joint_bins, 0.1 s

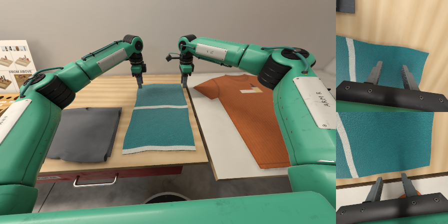R joints 103 21 -101 66 -75 91 -47, 723 -135 225, -3 0 -100, 100 1 -3, 44. L joints 92 18 -80 62 88 -101 -47, 733 121 225, -3 0 -100, 100 -1 -3, 45. Torso joints 444. Base. Camera 137 -5 587, 70 -4 -72, -6 -100 0

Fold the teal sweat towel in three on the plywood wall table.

125 120 126 111 129 127 119 102 127 122 127 113 126 130 118 105 131 128 128 128
